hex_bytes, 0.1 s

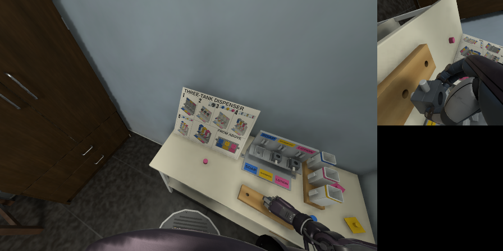R 350 647 88, 27 84 46, -86 0 51, 30, tips 12 17 104, 21 60 105, 5 61 105, -8 35 48, -18 34 43. Base. Head 7 52. Camera 730, 0 79 61, 100 0 0

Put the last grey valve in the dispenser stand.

78585A7D9800800800CF9800800800800800800800800800800800800800800800800800800800800
